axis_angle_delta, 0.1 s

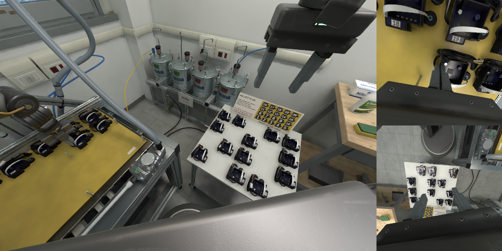R 330 -238 1308, 0 0 -100, 42 91 0, 62. L 549 513 911, 6 6 -100, 74 -67 0, 2. Base. Head -9 51. Camera 125 -12 1463, 62 -10 -78, -17 -99 0

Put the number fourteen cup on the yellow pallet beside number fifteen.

right position: 0.0 0.0 0.0
left position: 0.0 0.0 -0.7; rotation: 0.19 -0.98 -0.11 0.2; gripper: 0.0
base: 0.0 0.0 0.0
head: -0.1 0.0
